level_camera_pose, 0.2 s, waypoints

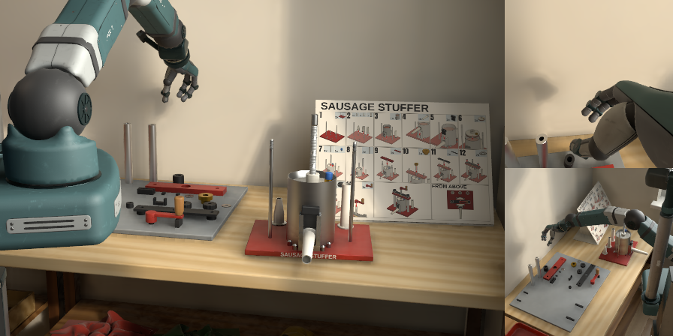R -198 281 1821, -35 88 32, 66 -1 75, 40, tips 15 19 124, 24 75 125, 6 74 125. Base. Camera 1391, 0 25 97, 100 -1 0
R450570705465588532566499575040t500500500i500500500m500500500 B500500500

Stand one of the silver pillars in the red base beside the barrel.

R427574716462587531563499578040 B500500501
